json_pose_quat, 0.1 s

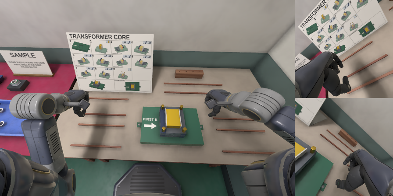R 382 -271 113, 0 0 -100, 100 0 0, 32, tips 15 14 124, 15 80 126, 6 44 74, -10 40 66, -22 39 59. L 382 269 114, 0 1 -100, -100 0 0, 16, tips 17 -25 106, 17 -69 107, 6 -43 74, -10 -40 66, -21 -39 60. Base. Head 0 55. Camera 104 -1 590, 57 0 -82, 0 -100 0
{"right": {"position": [0.382, -0.271, 0.113], "rotation": [0.002, -0.706, -0.708, 0.000], "gripper": 0.032, "thumb": [0.015, 0.014, 0.124], "index": [0.015, 0.080, 0.126], "middle": [0.006, 0.044, 0.074], "ring": [-0.010, 0.040, 0.066], "little": [-0.022, 0.039, 0.059]}, "left": {"position": [0.382, 0.269, 0.114], "rotation": [0.004, -0.708, 0.706, 0.000], "gripper": 0.016, "thumb": [0.017, -0.025, 0.106], "index": [0.017, -0.069, 0.107], "middle": [0.006, -0.043, 0.074], "ring": [-0.010, -0.040, 0.066], "little": [-0.021, -0.039, 0.060]}, "base": [0.000, 0.000, 0.000], "head": [-0.001, 0.961]}

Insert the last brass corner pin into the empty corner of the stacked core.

{"done": true}
